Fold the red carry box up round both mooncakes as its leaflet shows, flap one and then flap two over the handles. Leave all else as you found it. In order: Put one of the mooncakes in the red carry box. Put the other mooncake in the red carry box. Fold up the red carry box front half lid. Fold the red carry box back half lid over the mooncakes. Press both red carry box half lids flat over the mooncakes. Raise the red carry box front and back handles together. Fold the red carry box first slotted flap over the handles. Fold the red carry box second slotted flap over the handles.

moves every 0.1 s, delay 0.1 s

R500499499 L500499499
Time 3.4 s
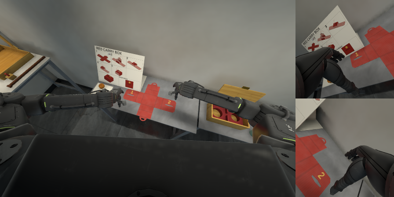C562 R546643337500600500503500600080t513490603i518589604m503590605r489590602l476588586e609586274 L456642323500600500497500400080t513510603i518411604m503410605r489410602l476412586e386575276

B500504496
B499515487
B499529474
B499542463
B499551456
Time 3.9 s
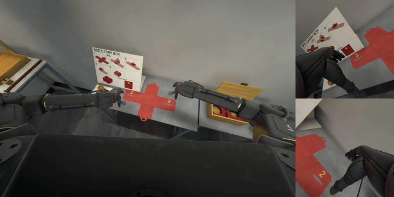C562 R544644337499600500503500600080t513490603i518589604m503590605r489590602l476588586e608586275 L455642323500600500497500400080t513510603i518411604m503410605r489410602l476412586e385575274

B499555452
B500555452
B500550456
R503501500 B499540464
B499527475
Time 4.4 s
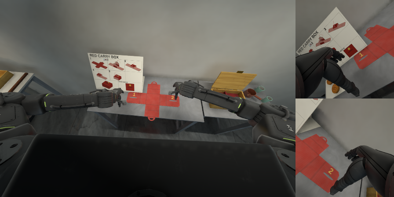C562 R546643337500600500503500600080t513490603i518589604m503590605r489590602l476588586e612586276 L457642323501600500497500400080t513510603i518411604m503410605r489410602l476412586e389575275

B500513488
hold
hold
hold
hold
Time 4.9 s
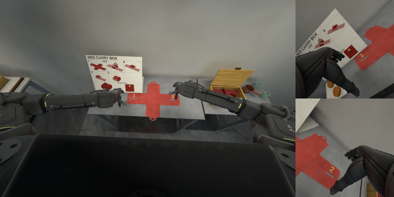C562 R546644337500600500503500600080t513490603i518589604m503590605r489590602l476588586e608586273 L456642323500600500497500400080t513510603i518411604m503410605r489410602l476412586e386575276

hold
hold
hold
hold
hold
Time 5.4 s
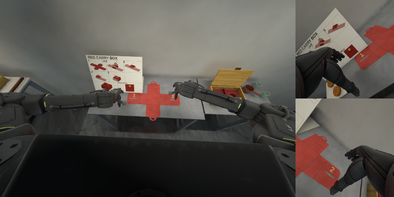C562 R546643337500600500503500600080t513490603i518589604m503590605r489590602l476588586e609586274 L456642323500600500497500400080t513510603i518411604m503410605r489410602l476412586e386575276

Rm500497500
Ri498500500m500480498r500487501l500496502
Ri496500500m501457483r500463494l502476506
Ri496500500m502454463r502448471l505451493
Ri497500500m501471463r502460456l506451469
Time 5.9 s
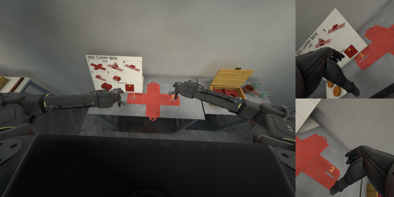C562 R546643337500600500503500600070t513490603i515589604m504556596r489562600l477572591e609586274 L456642323500600500497500400080t513510603i518411604m503410605r489410602l476412586e386575276

Rm501490478r502484464l504473462
Rr501497484l501494472
Rm500499496l500500491
R500499498t500501500i500499500r500500496l500500496 L499499499t500499500i500501500m500502500r500502500l500501501
R504494493499496503500t500507501i500494501r500500496 L485496507500501500500t500493501i500507501m500507500r500507500l500505503
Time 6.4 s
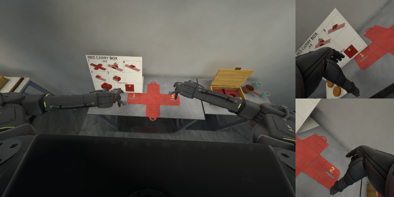C562 R546643337500600500503500600060t513490603i513589604m505537564r492533559l482532552e609586274 L456642323500600500497500400080t513510603i518411604m503411605r489410602l476412586e386575276

R509488485498491507500t500510499i500489496 L468492516500503500500t500492501m500503500r500508500l500505503
R513482479498488510500t500512494i500485489 L453489524500504500500t500485503i500510501m500505500r500508500l500506503
R515479476498486512500t500513487i500487487 L446487526500505500500t500496500i500503500r500502500l500501501
R516478475497485513500t500510488i500490491 L444487527501505500500i500502500m500505500r500503500l500502501
R516478476497485513500t500511492i501490497 L444486528501505500500t500498500i500503500m500502500
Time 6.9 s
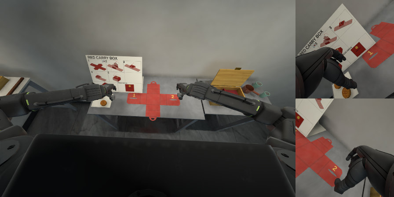C562 R549638331489599497489502599033t513507596i513569593m505536563r492534555l482532550e616580267 L441639330500600499492499400066t513498605i518421606m503418605r490419602l476418589e380568270

R516479476497485513500t500510497i501490499 L444486529501505500500t500480500i500512501m500506500
R515479477497485513500t501511499i501495500 L444487529500504500500t500501500i500499500m500502500
R516479477497485513500t501504500i501495500 L444487529500504500500
R516478476497486513500t500499500 L444486528501504500500i500494499
R516478476497486513500t500498500i500498500 L443486528501505500500
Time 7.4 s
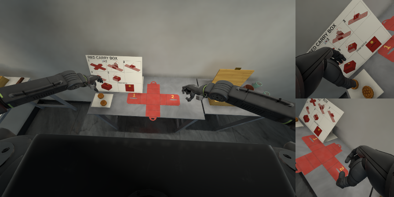C562 R555629321474596488467503594015t514519591i514558592m505536563r492534555l482532550e626566255 L417634343500600499485499401062t513497605i518422606m503422605r490421602l476419590e376560262

R515479477497486513500t500502500 L445486527501505500500
R511484484498489510500t501504500 L458489521
R506490491t500501499i500498499
Rt500504499i501494498m500500498r500500499l501501498 L492497504501501501500
Rt499500500i500499500m501500500r500501500l501500500
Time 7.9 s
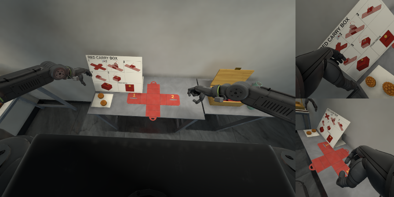C562 R560622314463591480453500588013t514520590i514556591m505536563r492534555l482533550e629558246 L400630351501600500480500402065t513500605i518422605m503422605r490421602l476419590e375558262

R501499499500500501500t500504499i500498499m500500499r500500499l500500499 L500499499
Rt500500501i499503501m500500501r500500501l500500501
hold
hold
hold
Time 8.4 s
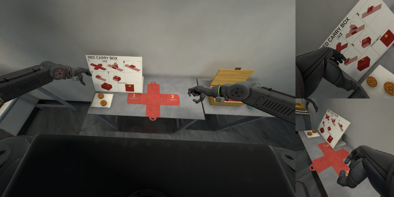C562 R560622314463591480453500588011t514522591i514556592m505536562r492534556l482533550e629557246 L399629352500600500480500402065t513500605i518422605m503422605r490421602l476419590e375558262

hold
R500500498 L500499498
hold
hold
R500499498
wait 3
R500502499 L501502499
R500507499e500508501 L501507499e501505503
R500515499e500515501 L500514499e500512502
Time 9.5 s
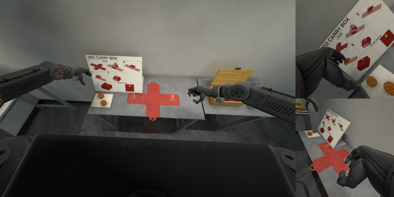C562 R560622313463591480453500588011t514522591i514557592m505536562r492534556l482533550e629557246 L399630351500600500480500402065t513500605i518422605m503422605r490421602l476419590e375558262

R500522499e500523501 L500522499e500520502
R500528499e500528501 L500528499e501527502
R500533499e499530502 L500532499e501529502
R501528499e500527502 L500528499e501527502
R501528499e500526501 L501527499e501527502
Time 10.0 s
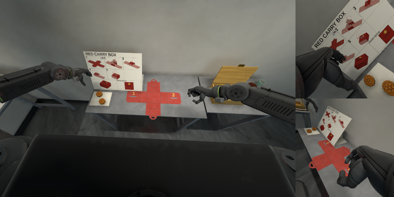C562 R560624313462590480453500588011t514522591i514557592m505536562r492534556l482533550e629559246 L399631351500600500480500402065t513500605i518422605m503422605r490421602l476419590e376558263

R500524499e500525500 L501524498e500526501
R500525498e500526501 L501525498e500526501
R500525499e500527501 L500526499e500526501
R500528499e500529501 L500528499e500528501
R500529499e500530501 L500528499e500530501
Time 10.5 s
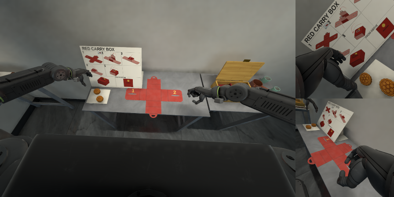C562 R560624313463591480453500588011t514522591i514557592m505536562r492534556l482533550e629559246 L399631351500600500479500402065t513500605i518422605m503422605r490421602l476419590e376558263

R500529499e500530500 L500528499e500530501
R500528499e500530500 L500528499e500530501
R500528499e500530500 L500528499e500530501
R500527499e500529500 L500527499e500530500
R500524499e500527499 L500523499e500528500
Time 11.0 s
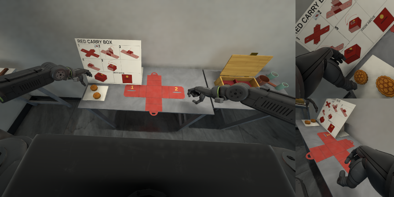C562 R560624313463591480453500588011t514522591i514557592m505536562r492534556l482533550e629558246 L399631351500600500480500402065t513500605i518422605m503422605r490421602l476419590e375557263

R500517499e500522499 L500517499e500522499
R501510499
Re500506500 Le500506501
hold
R500500499
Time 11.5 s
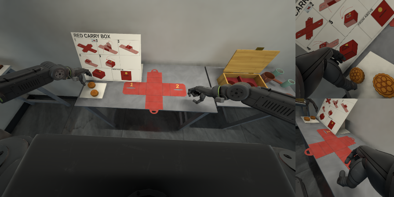C562 R560623313463591480453500588011t514522591i514557592m505536562r492534556l482533550e629558246 L399630351500600500479500402065t513500605i518422605m503422605r490421602l476419590e375557262

hold
hold
L500514500
L500528501
L500535501
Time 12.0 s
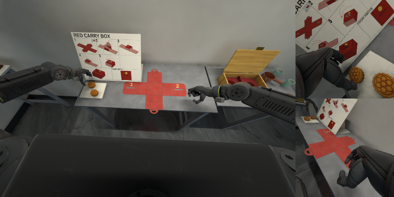C562 R560622313463591480453500588011t514522591i514557592m505536562r492534556l482533550e629557246 L399632352500600500480500402065t513500605i518422605m503422605r490421602l476419590e375557263

L499532501
L500525500500500500500
L500518499
L500511499
hold
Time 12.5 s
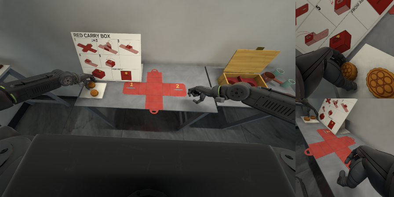C562 R560622313463591480453500588011t514522591i514557592m505536562r492534556l482533550e629557246 L399643352500600500479500402065t513500605i518422605m503422605r490421602l476420590e378562267

hold
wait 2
Lt500496500i500506500m500506500r500506500l501505502
Lt500491500i500512500m500511500r500511500l501510502
Lt500490500i500512500m500512500r500512500l500511502
Lt500490500i500512500m500512500r500512500l500511500
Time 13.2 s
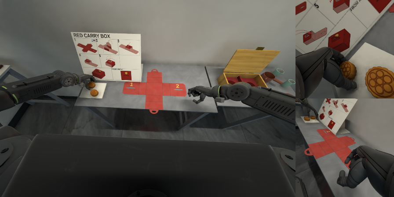C562 R560623313463591480453500588011t514522591i514557592m505536562r492534556l482533550e629557246 L399644352500600500480500402056t513496605i518428605m503427605r490427602l477425592e378562267

Lt500491500i500505500m500505500r500505500l500504500
Lt500502500i500501500m500500499r500505500l500504500
Lt500496499i500501499m500500499l500504500
Lt500492499i500504499m500502499
L501496499
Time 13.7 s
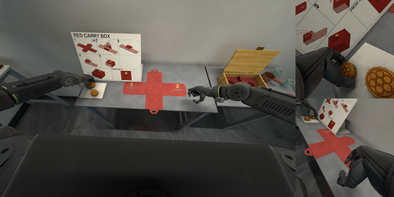C562 R560623313463591480453500588011t514522591i514557592m505536562r492534556l482533550e629557246 L399644352500600500480500402044t513492605i518435605m503434605r490439602l477436592e378562267

L501491499t500491499i500506500m500505500r500502500l500502500
L500481499r500503500l500502500
L500471499t501491499i499507499
L500470499
L500479499
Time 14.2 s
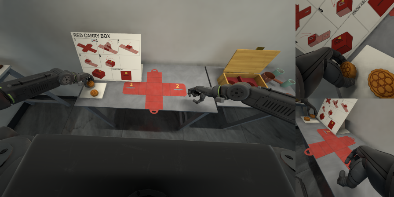C562 R560623313463591480453500588011t514522591i514557592m505536562r492534556l482533550e629557246 L399639352500600500480500402042t513490604i518436605m503435606r490442602l477440592e377560265

Li500504500r500502499
hold
hold
hold
L524498498500502500500t498491500i500502500r501501500
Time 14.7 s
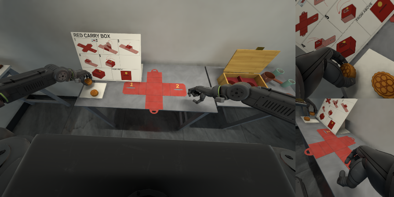C562 R560623313463591480453500588011t514522591i514557592m505536562r492534556l482533550e629557246 L399634352500600500480500402040t514490604i518438605m503436606r489441602l477440592e376559264

L547497497500504500500
L566497496500505500500
L571496496500505500500e510505522
L572496496500505499500
L572496496500505499500
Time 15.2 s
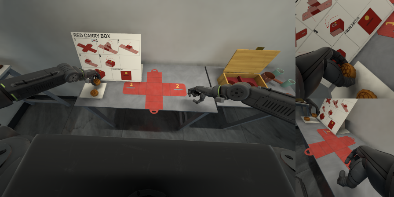C562 R560622313463591480453500588011t514522591i514557592m505536562r492534556l482533550e629557246 L417634351500600500475500403041t513490605i518438606m503435606r490440602l477440592e378560268

L572497496500506499500
L572497496500506500500
L572497496500506500500
L572498495500505500500
L571498495500505499500e533514535
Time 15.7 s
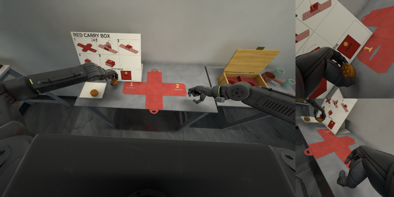C562 R560622313463591480453500588011t514522591i514557592m505536562r492534556l482533550e629557245 L447632351500600499467499406041t513490605i518438606m503435606r490440602l477440592e386565281

L571498496501505499500e537512536
L569497496501505500500
L567497496501505500500
L563498496500505500500
L560498496500504499500
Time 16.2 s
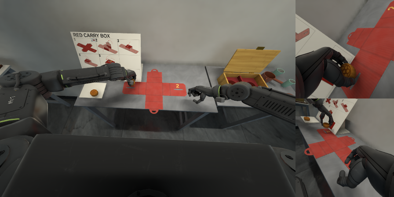C562 R560622313463591480453500588011t514522591i514557592m505536562r492534556l482533550e629557245 L476632350500600500461500408041t513490605i518438606m503435606r490440602l477440592e401571295

L555499496500503499500
L551499496500503499500e540506519
L546499497
L543498497501502500500
L538499497
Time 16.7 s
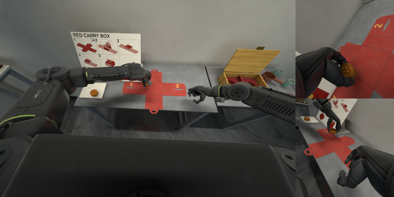C562 R560622313463591480453500588011t514522591i514557592m505536562r492534556l482533550e629557245 L501632349500600499456499410041t513490605i518438606m503435606r490440602l477440592e421575306

L535500497501501500500
L530510497
L527521497
L520529498t498491498m501505498e524514499
L512531498
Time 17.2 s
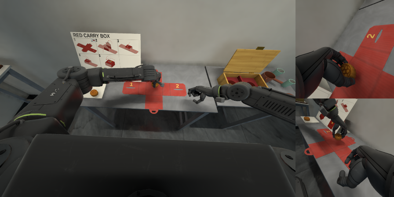C562 R560622313462590480453500588011t514522591i514557592m505536562r492534556l482533550e629557245 L514635348500600500455500411041t513490605i518438606m503435606r490440602l477440592e431578308

L505526499
L501519499
L500511499
hold
hold
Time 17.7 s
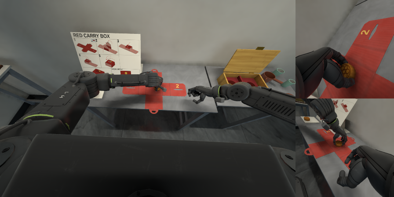C562 R560622313462590480453500588011t514522591i514557592m505536562r492534556l482533550e629557245 L518645348500600500455500411041t512490604i518438606m504436605r490440602l477440592e436583306

hold
Lt500495500i500501500m500502500r500501500
Lt501500500i500501500m500501500r500501500
Lt500501500i500499500m500499500r500499500l500499500
Lt500502500i500498500m500498500r500498500l500498500
Lt500502500i500497500m500498500r500497500l500497500
Lt500503500i500497500m500497500r500497500l500496500
Lt500507500i500488500m500492500r500488500l500488500
